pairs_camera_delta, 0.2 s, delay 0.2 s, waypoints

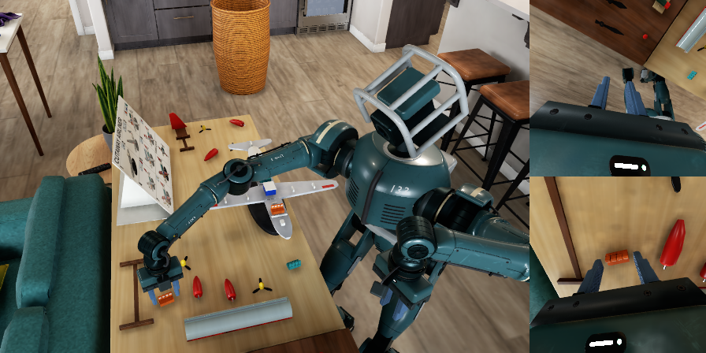R -280 335 1226, -1 77 63, 89 -29 36, 54. L 264 270 903, -1 77 63, -49 -56 67, 29. Base. Camera 1069, 1 -77 -64

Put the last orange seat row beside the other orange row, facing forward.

R: position x=-1 y=+10 z=+7 rotation rx=+0.0 ry=-0.4 rz=-0.4 | L: position x=+0 y=+0 z=+0 rotation rx=-0.4 ry=-0.3 rz=+0.4 | base forward=+1 left=+0 turn_left=+0.0
